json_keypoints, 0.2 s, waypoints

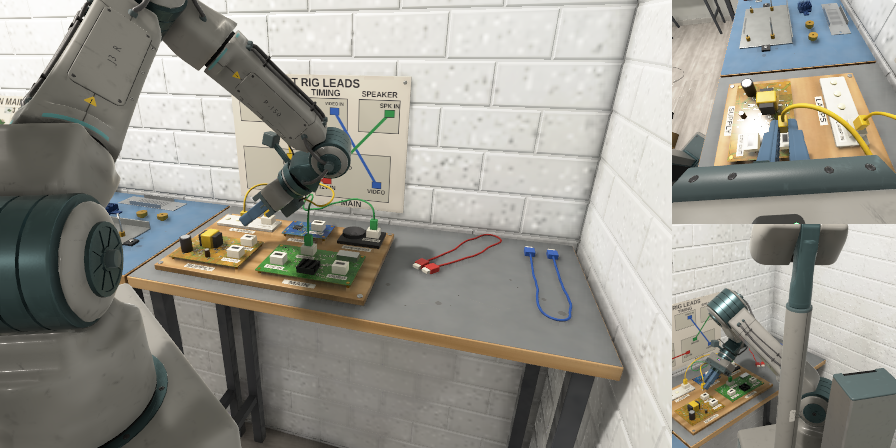R 421 295 879, -41 66 -64, 85 53 0, 10. Base. Camera 50 -413 1204, 59 70 -40, 76 -65 -1
{"arm": {"points": [469.6, 216.8, 955.3, 408.1, 287.6, 879.0, 433.5, 303.4, 879.0]}, "base": [0.0, 0.0, 0.000]}

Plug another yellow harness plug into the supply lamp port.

{"arm": {"points": [469.8, 216.4, 954.6, 412.5, 289.8, 878.3, 429.4, 300.4, 878.3]}, "base": [-0.2, 0.0, 0.000]}
